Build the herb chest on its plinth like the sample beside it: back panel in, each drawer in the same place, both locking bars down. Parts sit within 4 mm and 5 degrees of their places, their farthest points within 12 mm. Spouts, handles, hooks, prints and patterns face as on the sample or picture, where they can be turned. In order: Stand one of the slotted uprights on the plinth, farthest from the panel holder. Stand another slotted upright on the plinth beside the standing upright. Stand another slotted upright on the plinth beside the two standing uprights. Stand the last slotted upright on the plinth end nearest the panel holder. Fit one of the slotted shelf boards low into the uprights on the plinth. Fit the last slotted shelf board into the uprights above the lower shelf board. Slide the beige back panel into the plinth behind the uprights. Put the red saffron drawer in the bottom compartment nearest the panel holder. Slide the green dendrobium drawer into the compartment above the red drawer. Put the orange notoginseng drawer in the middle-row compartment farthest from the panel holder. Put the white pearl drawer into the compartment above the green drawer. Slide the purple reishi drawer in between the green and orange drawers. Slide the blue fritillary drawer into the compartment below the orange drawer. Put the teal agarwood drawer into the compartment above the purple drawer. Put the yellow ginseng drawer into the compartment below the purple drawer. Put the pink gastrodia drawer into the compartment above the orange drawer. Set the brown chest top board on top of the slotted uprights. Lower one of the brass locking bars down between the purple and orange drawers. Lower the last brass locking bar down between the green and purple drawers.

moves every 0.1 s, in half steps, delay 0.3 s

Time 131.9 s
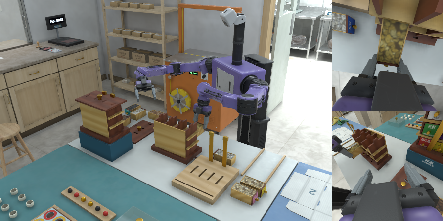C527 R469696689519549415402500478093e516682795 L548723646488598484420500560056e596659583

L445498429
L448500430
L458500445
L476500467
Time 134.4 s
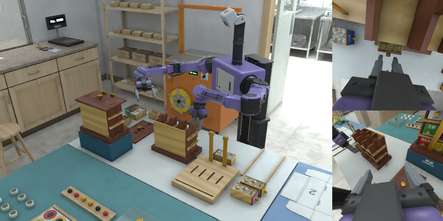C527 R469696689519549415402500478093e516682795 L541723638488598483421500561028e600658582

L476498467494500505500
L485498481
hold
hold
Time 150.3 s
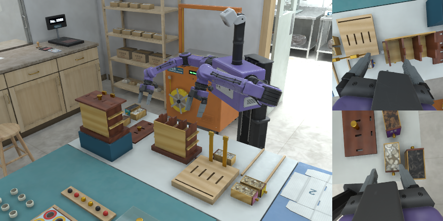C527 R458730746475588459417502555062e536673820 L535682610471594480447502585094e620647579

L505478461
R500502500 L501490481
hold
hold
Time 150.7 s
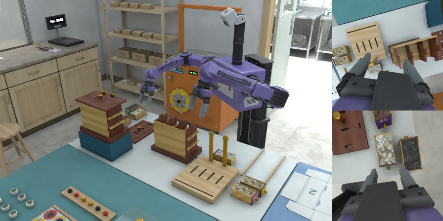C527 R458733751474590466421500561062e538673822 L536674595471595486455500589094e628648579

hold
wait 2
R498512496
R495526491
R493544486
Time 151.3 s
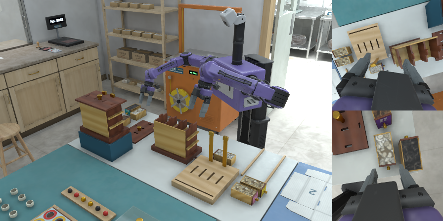C527 R458734751474591466421500561062e538673821 L536673594471595486455500590094e629648579

R489554483501500502500e483522484
R490552485e482526482
R492542489e486520487
R495522494
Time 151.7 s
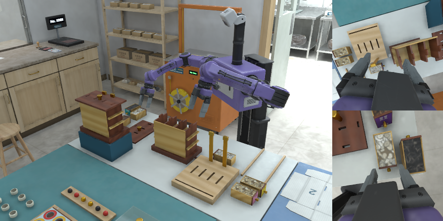C527 R457738750474591466421500561062e536674820 L536673594471595485455500590094e629648579

R498508496500500500500
hold
R500500500500500500460
R501500502500500500460
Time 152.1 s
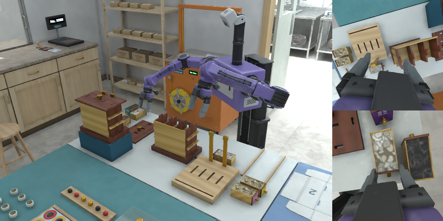C527 R456745748474591467421499561062e534677818 L536674594471595485455500590094e629648579

R500500500500500500460
R501500502500500500490
R500498500500500500490
R500484500500500500490
R500466500
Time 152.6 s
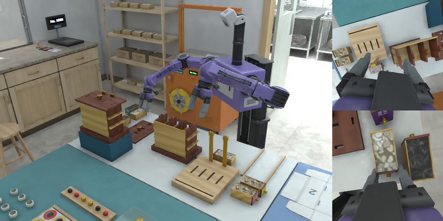C527 R456745748474591467421500561056e534677818 L536673594471595485455500590094e629648579

R500450500
R500448500
R500462500
hold
hold
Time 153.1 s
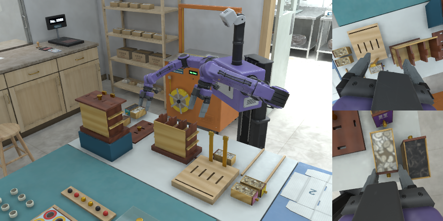C527 R456741748474591467421499561056e534676818 L536674594471595485455500590094e629648579

hold
R513492486
R530484471
R555474446
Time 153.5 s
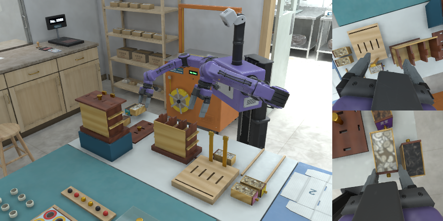C527 R456736748474591467421500561056e534675819 L536674594471595485455500590094e629648579

R577470426
R592468412
R598468406
R600470405e485510485
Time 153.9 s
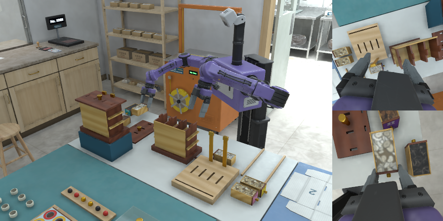C527 R461734743474591467421499561056e535674819 L536673594471595485455500590094e629648579

R600472405e474510475
R600472405e468514469
R597472405 L500500500
R599472404
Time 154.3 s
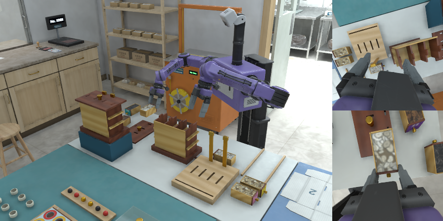C527 R477728727474591467421499561056e534674818 L536673594471595485455500590094e629648579

R600474405
R600474405500498500500e443508428
R598472406e441508416
R599472404e439506403
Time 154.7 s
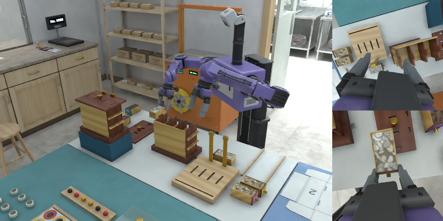C527 R494724711474591467421499561056e528676812 L536673594471595485455500590094e629648579

R599472404e441496386
R599472404e445488377
R600472405e454482368
R597472405497498499500e466476362
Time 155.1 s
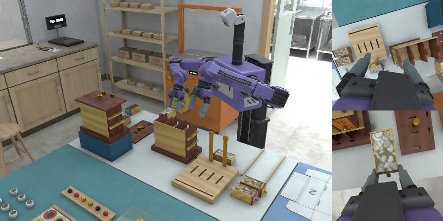C527 R510719695474591467421499561056e517677799 L536673594471595485455500590094e629648579

R597474405e476470359
R595472401e489464353 Le503498501
R595472401e501460351
R591468398500498500500e515456355
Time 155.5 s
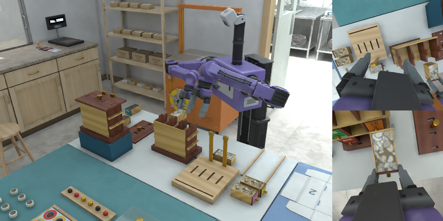C527 R527715679474591467420499561056e509674777 L536673594471595485455500590094e629648579

R587472403e527462362
R573478419e529474390
R555482440
R532490466
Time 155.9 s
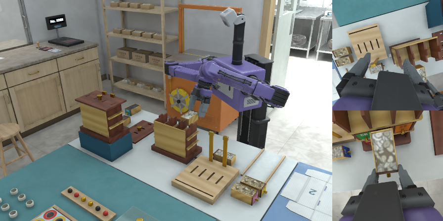C527 R543710662474591467420499560056e508667752 L536673594471595485455500589094e629648579

hold
hold
hold
hold
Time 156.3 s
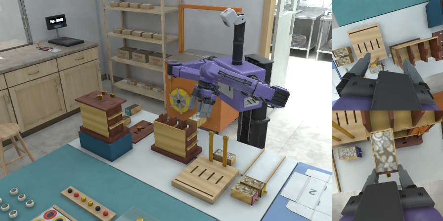C527 R552708652474591467420499560056e513663736 L536674593471595486455500590094e629648579

hold
hold
R494498492498500501500
R487500484
R482500478
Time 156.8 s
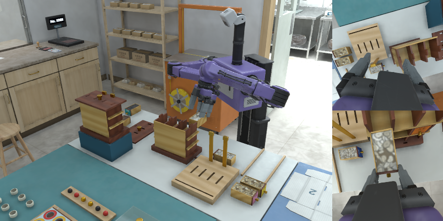C527 R552708652475591467420499560056e513663735 L536673594471595486455500590094e629648579

R482500478498500501500
R484498479
R486498482e502510495
R492498489e502512495
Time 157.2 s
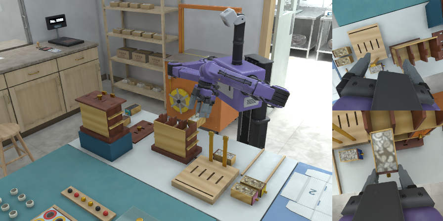C527 R550708649474591466420500560056e513663735 L536673594471595485455500590094e629648579

Re501508497
hold
hold
hold
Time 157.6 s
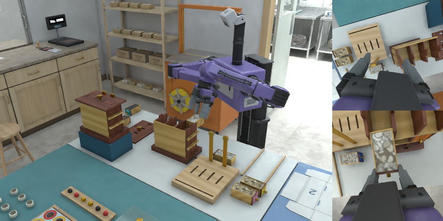C527 R548708646474590466420500560056e513665734 L536673594471595485455500590094e629648579

R488500486
R474500468
R457500443e510514477
R445498429e515522468
R449500432
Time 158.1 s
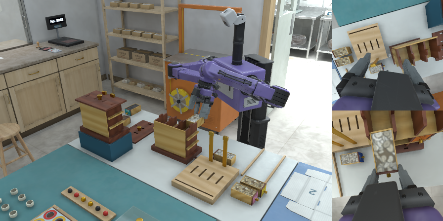C527 R547708646474590466420500560056e514665733 L536673594471595485455500590094e629648579

R458500445
R474500468
R488498486498500501510
hold
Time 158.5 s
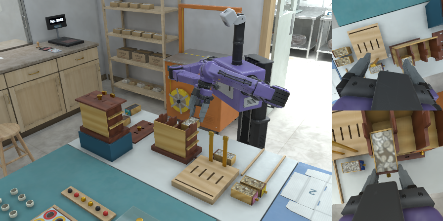C527 R539708636474591466420500560056e516668729 L536673594471595485455500590094e629648579

hold
hold
R501500502
R508500511
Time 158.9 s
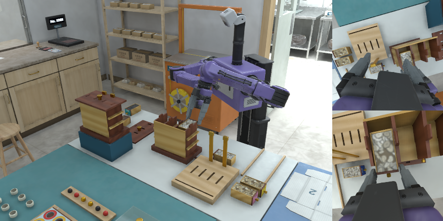C527 R536708632474590466420500560066e517668727 L536673594471595485455500590094e629648579

R518500522
R526500532e490498516
R525500534
R517500525
R509500513
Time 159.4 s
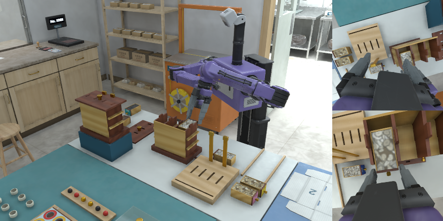C527 R537708633474590466420500560066e516668728 L536674594471595486455500590094e629648579

hold
hold
hold
R500500500500500500462
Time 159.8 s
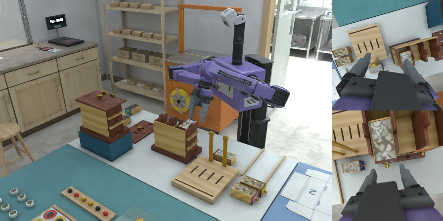C527 R540708637474590465420500560066e515668730 L536673594471595485455500590094e629648579

hold
hold
hold
R494500492
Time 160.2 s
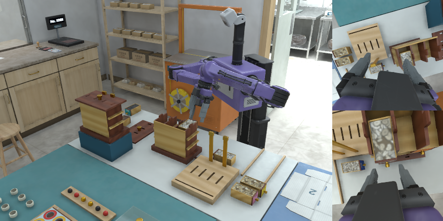C527 R541708637474590466420500560046e515667730 L536673594471595486455500590094e629648579

R482500478500502500500
R473500465
R470500459e513512477
R476500467500502500500
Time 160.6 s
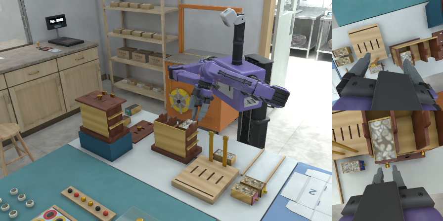C527 R540708637474590466420500560028e515667730 L536673594471595485455500590094e629648579

hold
R495498494
hold
hold
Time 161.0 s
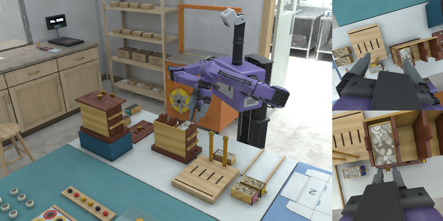C527 R536708631474591466421500561028e517669726 L536674594471595486455500590094e629648579

R500500500
R501500502
R511494517
R522488534
R519486558e478488541
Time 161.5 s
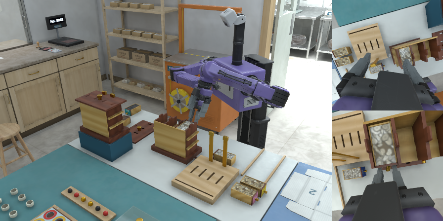C527 R535708630474590466421500561028e517669726 L536673594471595485455500590094e629648579

R504490577502498499538e471492560
R464502586e463512585 Le502500499
R426514588501498497500e461526606
R399524587502498499500e465536615
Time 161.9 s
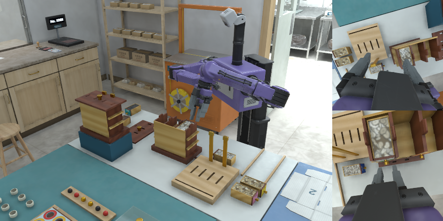C527 R538706636473590466421500561030e516667728 L536673593471595486455500590094e629648579

R388528583500496500500e475542617
R385528582e485540614
R387528581e494538609
R387530581500498500500e501534606
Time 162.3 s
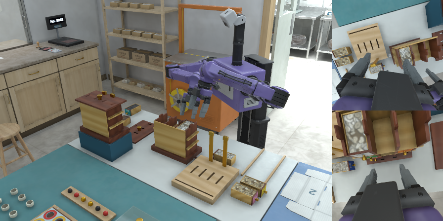C527 R526708651475590466420500560066e510670744 L536674594471595486456500590094e629648579

R387530581e507530600
R386528580500496500500e512526593
R387530581e516522582
R387528581e518520574
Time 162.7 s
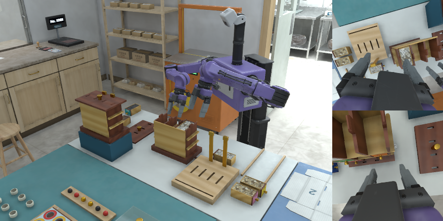C527 R507713664475590465419500558066e508677763 L536673594471595486455500590094e629648579

R389530582501498502500e520516569
R389528582501498502500e520512560
R390528584501496502500e520508555
R391528586e518512543
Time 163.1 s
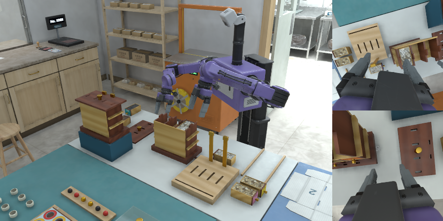C527 R488718678476590465418501557066e510681778 L536673594471595486455500590094e629648579

R391528586500496500500
R392528588
R392528588
R390528589500498500500e506504512
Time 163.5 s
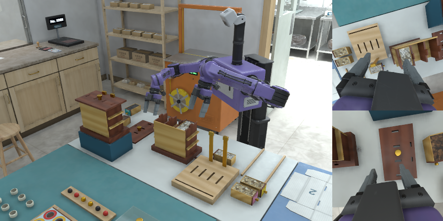C527 R470723692477591465417500555066e514683788 L536673594471595486455500590094e629648579

R391528586e503510501
R393530585501496502500e500514491
R398530582e496510484
R416526568501496502500
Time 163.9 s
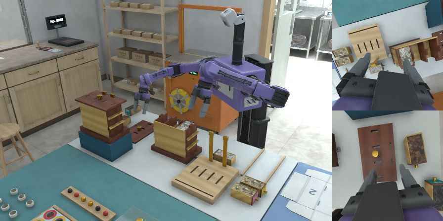C527 R451728707478591464416501554066e516683792 L536673594471595485455500590094e629648579

R437520553
R464510530
hold
hold
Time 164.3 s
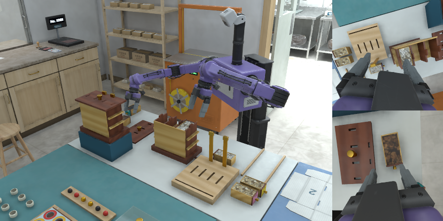C527 R435733720478591464415500552066e515685790 L536673594471595485455500590094e629648579

hold
hold
R500500500
hold
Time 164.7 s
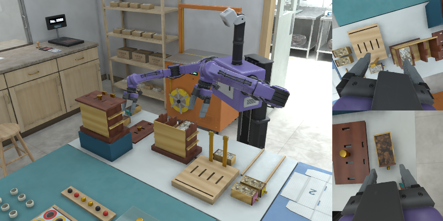C527 R432734723478591464414500552066e514685788 L536673594471595485455500590094e629648579

hold
R498512496
R495526491
R493546486
R490554480
R491552482
R493542486e499520476
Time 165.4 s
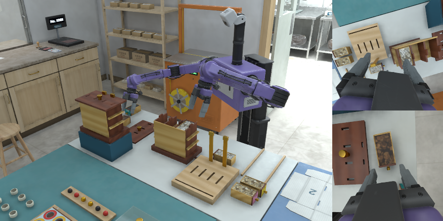C527 R431735722478591464414500552066e514686788 L536673594471595485455500590094e629648579

R496524493
hold
hold
R501500502500500500460
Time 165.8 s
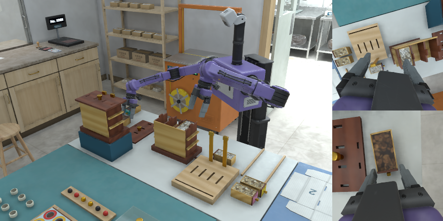C527 R430744720478591464414500552066e513688783 L536673594471595485455500590094e629648579

R501500502500500500460
R500500500500500500460
R500500500500500500490
R500498500500500500490
